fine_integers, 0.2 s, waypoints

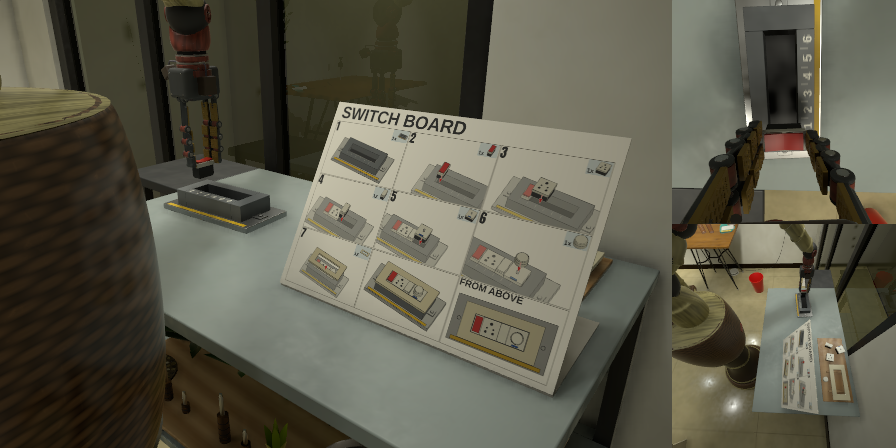R 691 252 117, -1 0 -100, -98 18 1, 45. Base. Camera -180 -470 399, 84 40 -37, 42 -91 0
69109,25203,11735,20084,-24054,-13,4455,0,0,0

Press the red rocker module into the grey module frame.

69077,25160,11741,20084,-24057,-15,3409,3,-8,1
